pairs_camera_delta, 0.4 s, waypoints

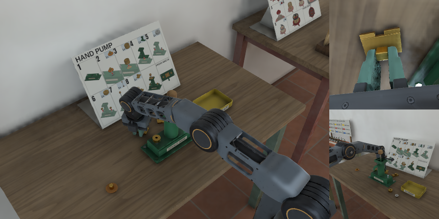R -99 80 1349, 5 60 80, 94 23 -24, 15. Camera 1009, 0 -73 -69

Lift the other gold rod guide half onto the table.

position x=+0 y=+0 z=+0 rotation rx=+0.0 ry=+0.0 rz=+0.1 grip=+17
